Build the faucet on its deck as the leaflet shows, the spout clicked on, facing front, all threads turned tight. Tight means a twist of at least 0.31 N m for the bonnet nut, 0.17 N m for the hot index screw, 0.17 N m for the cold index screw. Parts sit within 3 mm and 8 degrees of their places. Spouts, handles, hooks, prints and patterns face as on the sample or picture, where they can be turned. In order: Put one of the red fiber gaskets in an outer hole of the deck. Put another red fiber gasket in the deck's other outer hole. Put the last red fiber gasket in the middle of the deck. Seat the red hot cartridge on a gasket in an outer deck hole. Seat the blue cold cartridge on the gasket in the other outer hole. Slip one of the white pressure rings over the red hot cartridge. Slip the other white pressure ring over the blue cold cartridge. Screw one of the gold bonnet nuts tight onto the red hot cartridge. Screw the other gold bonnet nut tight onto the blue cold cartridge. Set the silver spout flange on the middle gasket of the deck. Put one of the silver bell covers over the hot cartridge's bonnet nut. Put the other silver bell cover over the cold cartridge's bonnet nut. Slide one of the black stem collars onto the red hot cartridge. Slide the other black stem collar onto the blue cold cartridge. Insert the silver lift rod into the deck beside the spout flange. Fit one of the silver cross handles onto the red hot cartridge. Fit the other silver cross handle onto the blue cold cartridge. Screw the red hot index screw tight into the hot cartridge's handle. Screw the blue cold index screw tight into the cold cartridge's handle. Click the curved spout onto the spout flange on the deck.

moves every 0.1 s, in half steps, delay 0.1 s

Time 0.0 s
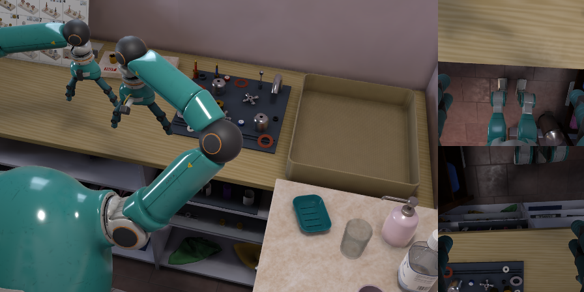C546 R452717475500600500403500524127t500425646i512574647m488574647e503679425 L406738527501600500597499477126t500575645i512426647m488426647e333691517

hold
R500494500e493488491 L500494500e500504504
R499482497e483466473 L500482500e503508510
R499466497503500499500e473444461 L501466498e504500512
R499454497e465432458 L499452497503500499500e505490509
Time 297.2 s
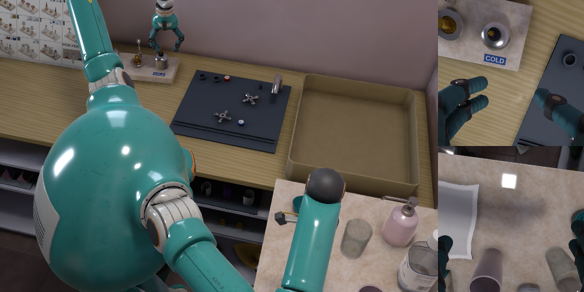C546 R551730389499600500507500600127t500425646i512574647m488574647e524701326 L460751609497600505600503503051t500535645i512467646m488467646e403671569

L584500411497486497500
L583500413499486497500
L585504414498486499500
L587510415496486498500e559600550
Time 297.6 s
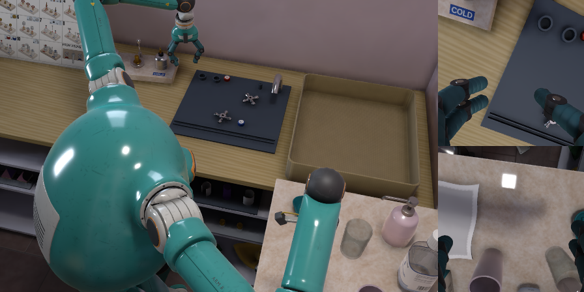C546 R551730389499600500507500600127t500425646i512574647m488574647e524701326 L476751592498600503599502511051t500535645i512467646m488467646e406678574

L584520416497486497500
L582532417499486497500
L574552424498486499500
L566570434498488499500
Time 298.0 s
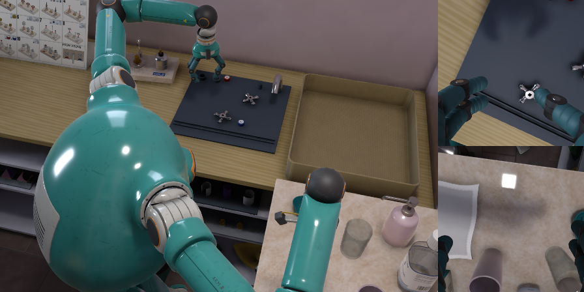C546 R551730389499600500507500600127t500425646i512574647m488574647e524701326 L496757572499600502597501523051t500535645i512467646m488467646e426704584

L548584451498490499500
L528588468499490497500
L512574486499490497500
L504554495498492499500
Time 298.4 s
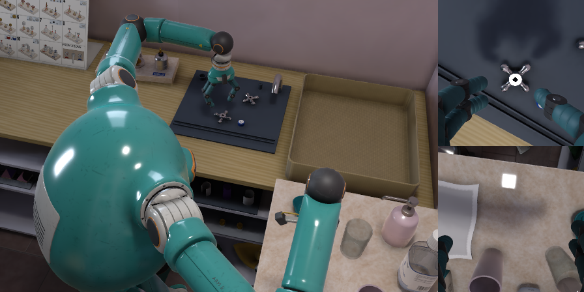C546 R551730389499600500507500600127t500425646i512574647m488574647e524701326 L506775562499600501595500531051t500535645i512467646m488467646e435717583

L500528500
L500510500501498498500
hold
L500500500500500500500
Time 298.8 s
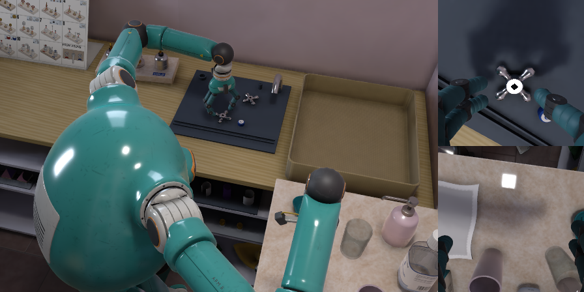C546 R551730389499600500507500600127t500425646i512574647m488574647e524701326 L506780562500600500594500534051t500535645i512467646m488467646e435719583

L500502500
L501512498
L501524498
L499528497
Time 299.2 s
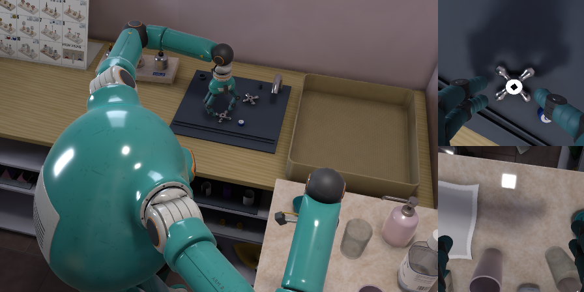C546 R551730389499600500507500600127t500425646i512574647m488574647e524701326 L506782562500600500594500533051t500535645i512467646m488467646e435720583

L499524497
L500514500
hold
L500500500
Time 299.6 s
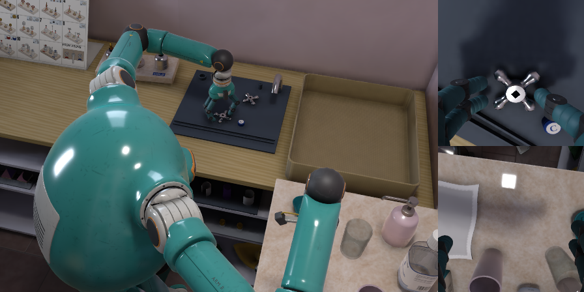C546 R551730389499600500507500600127t500425646i512574647m488574647e524701326 L506786562500600500594500533051t500535645i512467646m488467646e435722583

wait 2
L500502500
L500506500
L500508500
L500508500
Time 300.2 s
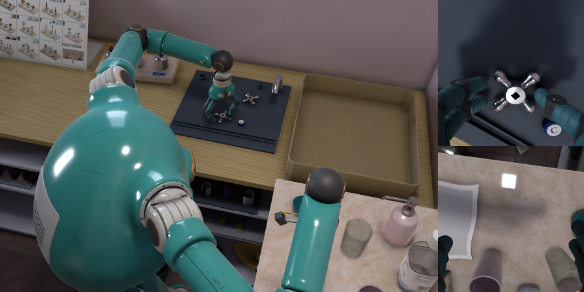C546 R551730389499600500507500600127t500425646i512574647m488574647e524701326 L506787562500600500594500533051t500535645i512467646m488467646e435722583

L500508500
L500508500
L500500500
Li500500501
hold
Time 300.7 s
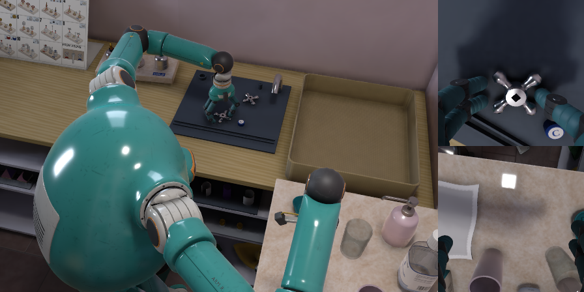C546 R551730389499600500507500600127t500425646i512574647m488574647e524701326 L506787562500600500594500533051t500535645i512466647m488467646e435723582

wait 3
Lt500497500i500504500m500503500
Lt500495500i500505500m500504500
Lm500504500
Lt500495500i500505500m500504500
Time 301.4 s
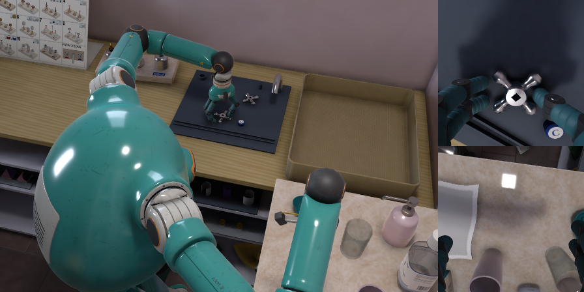C546 R551730389499600500507500600127t500425646i512574647m488574647e524701326 L506787562500600500594500533046t500532645i512468647m488469646e435723582

Lt500495500i500505500m500504500
L502502501498500499500i500505500m500504500
Lt500496500i500506499m500504500
Lt500496500m500504500
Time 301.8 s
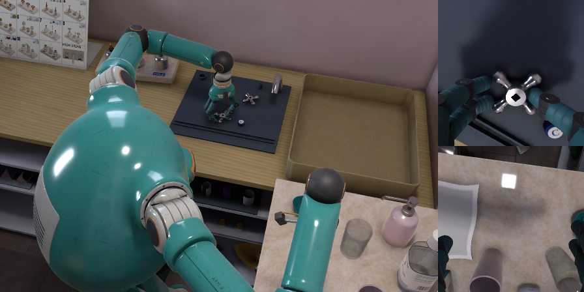C546 R551730389499600500507500600127t500425646i512574647m488574647e524701326 L506787562500600500594500533036t500526645i512472647m488474646e435723582

Lt500496500i500506500m500504500
L500500500t500501500i500501500m500499500
Lt500492498i500506499m500506499
Lt500481493i500513496m500513496
Lt500473488i500520493m500520493
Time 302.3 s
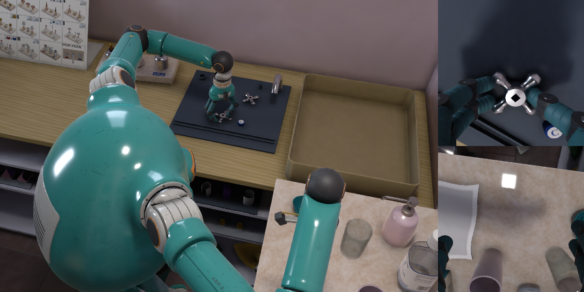C546 R551730389499600500507500600127t500425646i512574647m488574647e524701326 L506787562500600500594500533032t500524645i512475647m488476646e435723582

Li500520493
Li500522493m500521493
Lt500476490
hold
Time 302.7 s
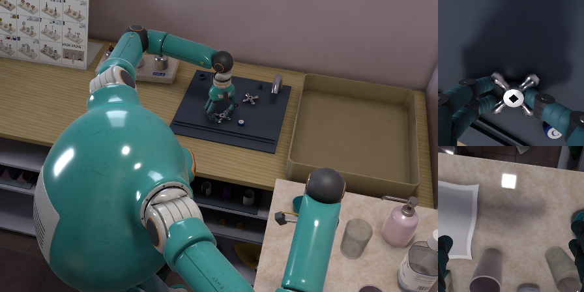C546 R551730389499600500507500600127t500425646i512574647m488574647e524701326 L506788562500600500594500533028t500521644i512475646m488477646e435723582

L500498500
L500478500
L497452501
L491422507
L482402512500498500500
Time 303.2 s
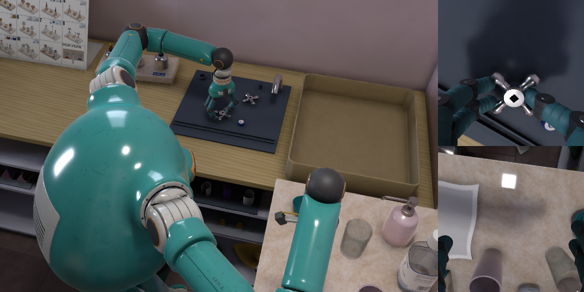C546 R551730389499600500507500600127t500425646i512574647m488574647e524701326 L505781562500600499594500534028t500521644i512475646m488477646e434718583

L463396526500494500500
L445404538499494502500
L427420552499494502500
L413436559500494500500
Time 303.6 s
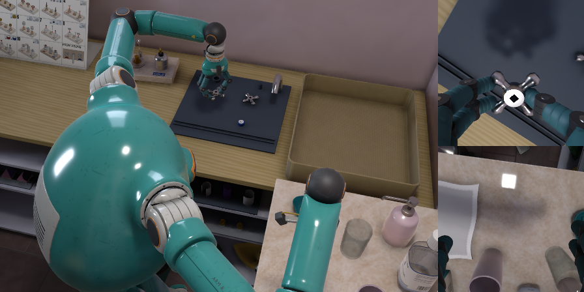C546 R551730389499600500507500600127t500425646i512574647m488574647e524701326 L496759569500600500593500537028t500521644i512475646m488477646e421700583

L405452563500492500500
L402466566499492502500e419354428
L399476571499492502500e441376422
L399484573500492500500e452408426
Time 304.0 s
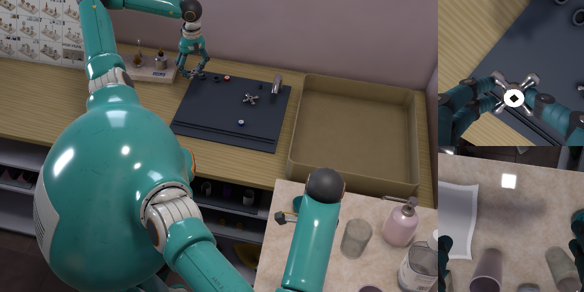C546 R551730389499600501507500600127t500425646i512574647m488574647e524701326 L476750582500600499591501542028t500521644i512475646m488477646e403671569

L397492572500492500500e461438441
L395496572500492500500e469462455
L397500572502492501500e473476465
L398502570502492501500e479488476
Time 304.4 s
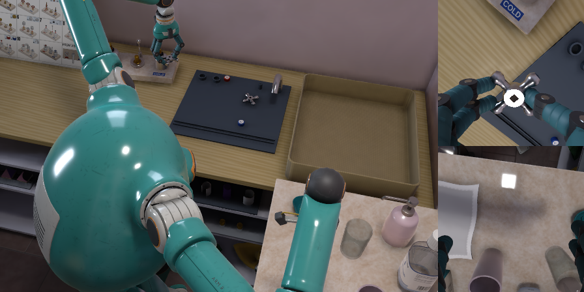C546 R551730389499600501507500600127t500425646i512574647m488574647e525701326 L453748598500600499588500548028t500521644i512475646m488477646e396661558

L398500570502492501500e482496486
L398500570499492502500
L398500570499492502500
L398502570502494501500
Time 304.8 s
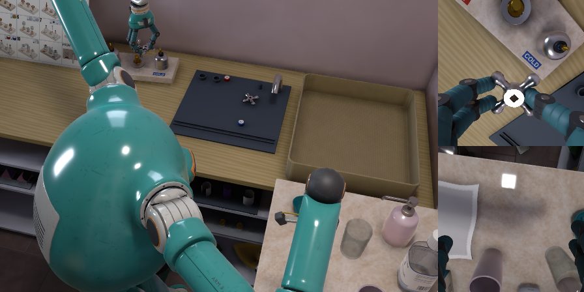C546 R551730389499600501507499600127t500425646i512574647m488574647e524701326 L433748612500600499585500553028t500521644i512475646m488477646e393661556

L398502570502494501500
L398502570500492500500
L406510565499494502500
L416520558501494503500
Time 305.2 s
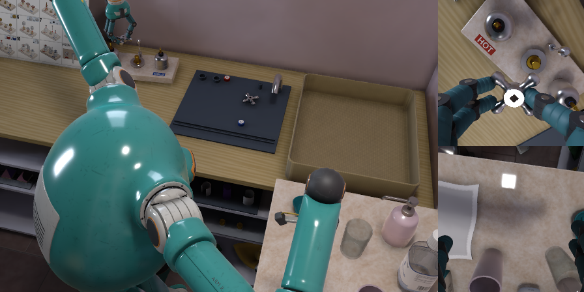C546 R551730389499600501507499600127t500425646i512574647m488574647e524701326 L408748629501600499582500558028t500521644i512475646m488477646e393667561

L445530540502494501500
L473536519502496501500
L491526505
L497510501
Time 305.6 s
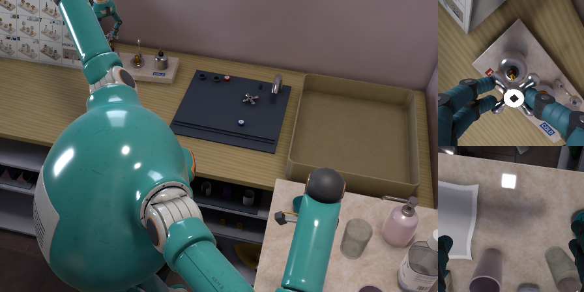C546 R551730389499600501507500600127t500425646i512574647m488574647e524701326 L398755636500600499580500560028t500521644i512475646m488477646e395673566

hold
hold
L499508502498494504500
L498514504497492507500
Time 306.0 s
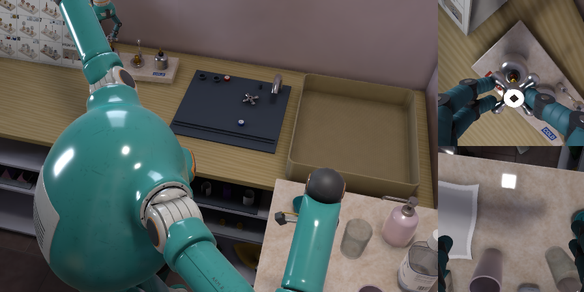C546 R551730389499600500507500600127t500425646i512574647m488574647e524701326 L398756636500600500579500561028t500521644i512475646m488477646e395673566

L498512504498494506500
hold
hold
hold
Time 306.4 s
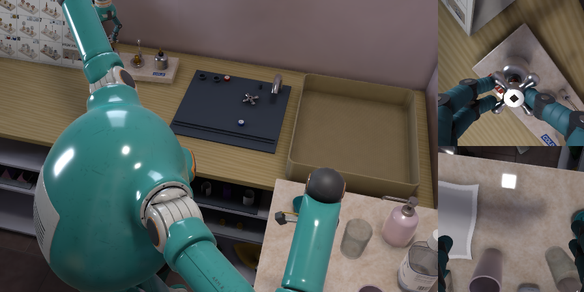C546 R551730389499600500507500600127t500425646i512574647m488574647e524701326 L397757636497600498577504564028t500521644i512475646m488477646e396674568

Lt500477490i500522492
hold
L503502499
L501506498
L500508500
L500510500
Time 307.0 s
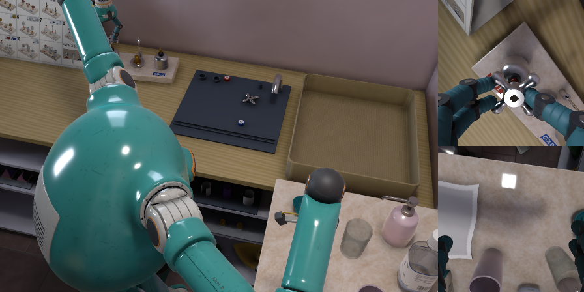C546 R551730389499600500507500600127t500425646i512574647m488574647e524701326 L397758636497600498577504564028t500522644i512476646m488477646e396674568

L500510500
L500512500
L500514500
L500516500
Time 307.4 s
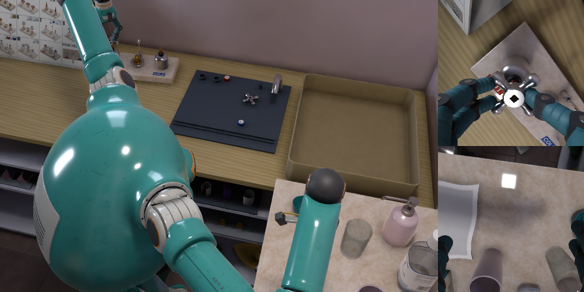C546 R551730389499600501507500600127t500425646i512574647m488574647e524701326 L397760636497600499577503564028t500521644i512476646m488477646e396675568

L500520500
L500522500
L499500502500500500500
hold
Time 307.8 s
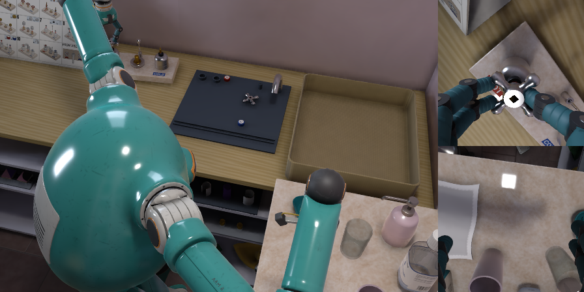C546 R551731389499600501507500600127t500425646i512574647m488574647e524701326 L397761636497600499577503564028t500521644i512476646m488477646e397675568

hold
hold
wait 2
L500496500t500482494i500517495m500516495
L500496500500502500500t500494499i500506499m500506499
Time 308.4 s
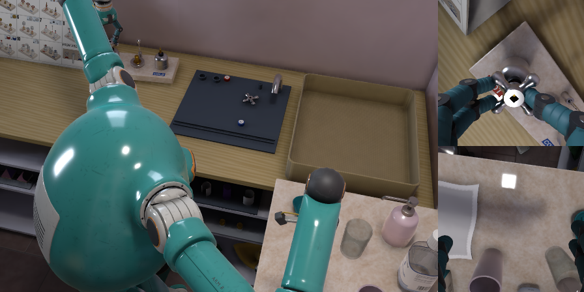C546 R551730389499600500507500600127t500425646i512574647m488574647e524701326 L397761636497600499577503564028t500522644i512476646m488477646e397675568

Lt500501500i500499500m500499500
Lt500502499i500498500m500498500
Lt500502499i500497499m500497499
Lt500503500i500496500m500496500
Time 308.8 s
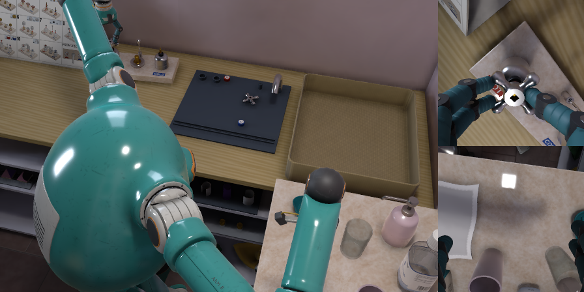C546 R551730389499600500507500600127t500425646i512574647m488574647e524701326 L397761636497600499577503563033t500524645i512473647m488475647e397675568

Lt500507501i500495500m500494500
Li500497500m500496500
Li500499500m500497500
hold
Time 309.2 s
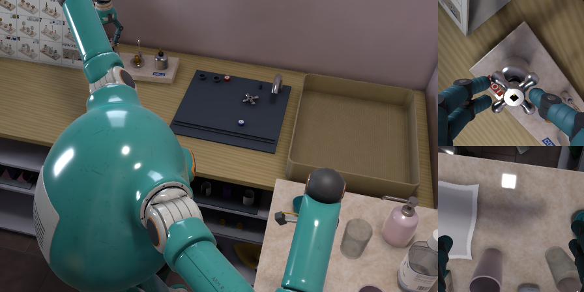C546 R551730389499600500507500600127t500425646i512574647m488574647e524701326 L397760636497600499577503563044t500531645i512469646m488470646e397675568

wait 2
L500490500
L500478500
L498474499
L498480499
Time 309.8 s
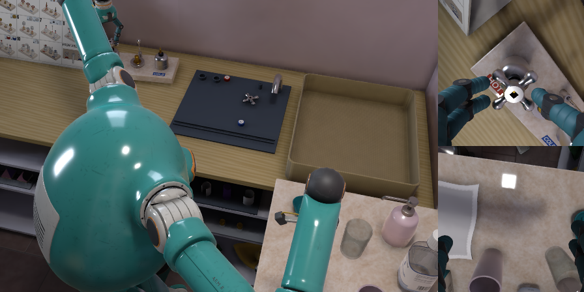C546 R551730389499600500507500600127t500425646i512574647m488574647e524701326 L397758636497600499578503563045t500531645i512469646m488469646e396674567

L500490500
hold
hold
L505500504t500492500i500508500m500508500
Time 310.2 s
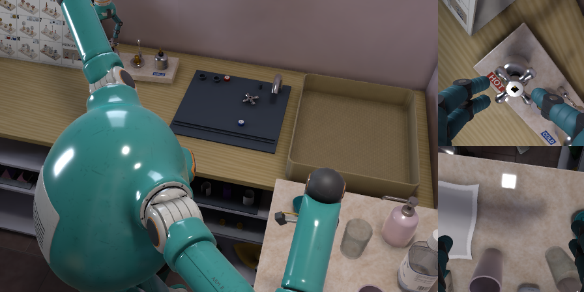C546 R551730389499600500507500600127t500425646i512574647m488574647e524701326 L397756636497600499577503563045t500531645i512469646m488469646e396673567

L508498506t500488500i500512500m500511500
Lt500488500i500512500m500512500
L502500501
Lt500493498i500505499m500505499
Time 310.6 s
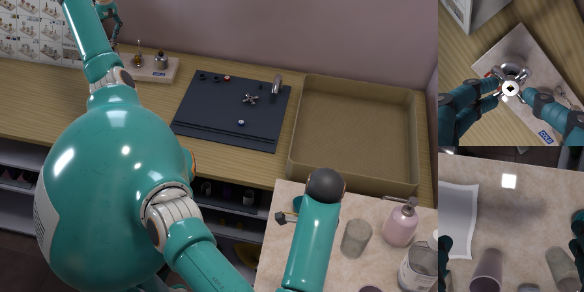C546 R551730389499600500507500600127t500425646i512574647m488574647e524701326 L398755637497600499577503563021t500519646i512481646m488481646e396674567

Lt500497500i500503500m500502500
Lt500495498i500504499m500504499
Lt500499501i500502501m500502501
Lt500495498i500504499m500504499
Lt500486494i500511496m500510496
